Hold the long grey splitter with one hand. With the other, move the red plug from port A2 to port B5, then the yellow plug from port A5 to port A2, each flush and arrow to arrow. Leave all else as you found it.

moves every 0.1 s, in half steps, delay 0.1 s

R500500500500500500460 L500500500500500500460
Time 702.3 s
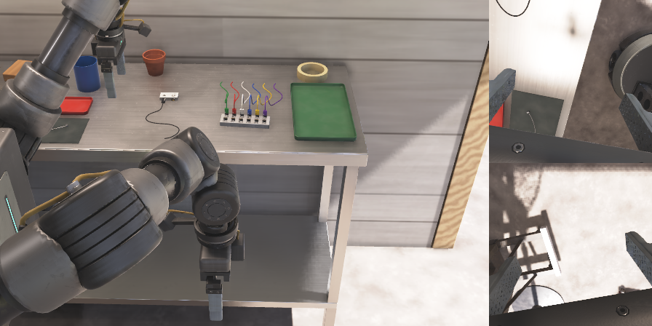C537 R488693419500600500502500600110e461604365 L417678573500600500498500400110e438585515

R499500503501502502460 L508502503499500498460
R495500507505504506460 L520506508500500496460
R490500516511506512460 L543514518501502493460
R487500527516510519464 L568522528499504489471
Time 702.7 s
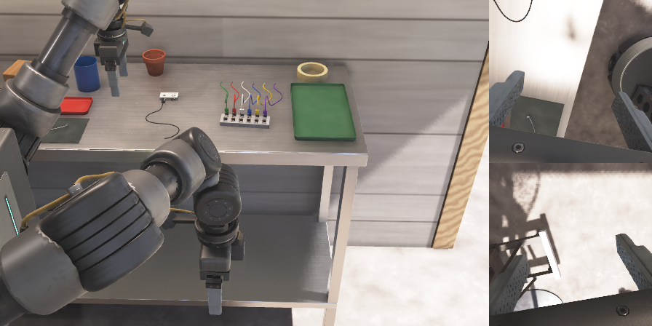C537 R487693421497600502504498600084e461604364 L420679574502600500498500400086e437585516

R484500535521514523500 L588528536500504487500
R483500538524516526500 L597530540499502485500
R482498539524516526500 L602532542500502482500
R482498539524516526500 L600530541500504482500
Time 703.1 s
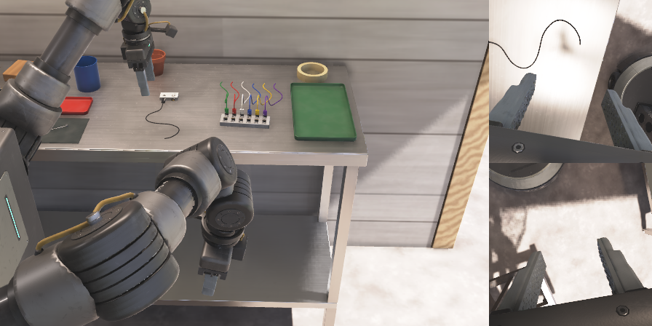C537 R483693428482597518515484598055e465610360 L438684582511599499496499400064e437589523

R482498539524516526500 L600530541500504482500
R483496538525516527500 L601532543500504482500
R484496539525516527500 L597536540500502482500
R484496539525516527500 L588540536501502484500
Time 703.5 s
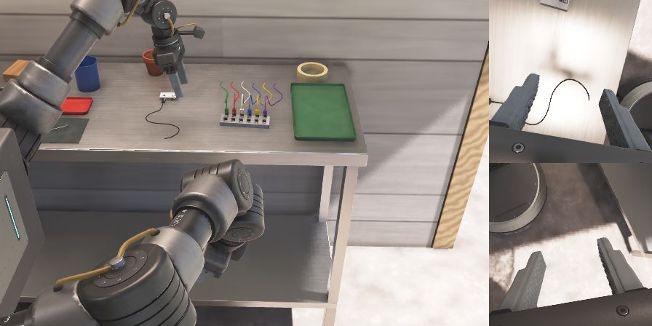C537 R480692436468587537530472591055e471621354 L459691590523597498493499400064e436596533

R483496538524516526500 L579546531501502484500
R484496535523514524500 L569550530500502487500
R488496529519512520500 L552544523500502491500
R492496520512508514500 L535532516501502493500
